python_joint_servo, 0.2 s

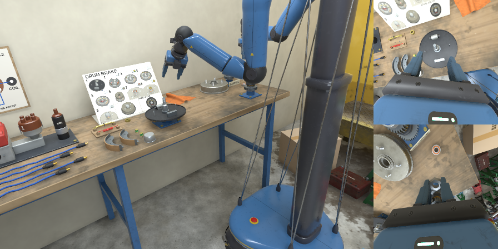R joints 14 33 73 0 -106 -166, 610 -349 221, -1 0 -100, -47 -88 0, 26. L joints 30 -8 131 16 -92 128, 446 355 275, 57 3 -82, -36 -89 -28, 62. Torso joints 815. Base. Camera -576 974 569, 75 -50 -43, -58 -81 -8
right.servo_j([0.245, 0.573, 1.281, 0.002, -1.855, -2.897])
right.gripper.move(0.026)
left.servo_j([0.530, -0.142, 2.294, 0.274, -1.597, 2.232])
left.gripper.move(0.062)
torso.move(0.815)
base.move(0.000, 0.000, 0.000)

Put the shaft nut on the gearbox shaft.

right.servo_j([0.245, 0.575, 1.275, 0.001, -1.851, -2.897])
right.gripper.move(0.000)
left.servo_j([0.527, -0.141, 2.292, 0.272, -1.596, 2.234])
base.move(-0.033, 0.025, -0.002)
